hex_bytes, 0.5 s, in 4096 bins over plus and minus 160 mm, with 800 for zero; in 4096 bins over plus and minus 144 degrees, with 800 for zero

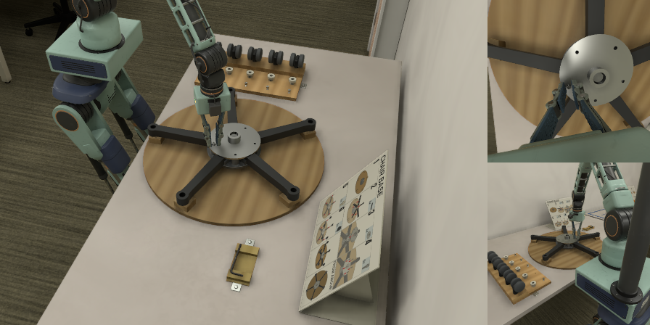R -76 1037 1160, 0 100 0, 97 0 24, 16. Base. Camera 1116, 1 70 71, 100 -1 0

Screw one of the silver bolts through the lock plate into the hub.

7FD8018008017FE4ABE32800800800
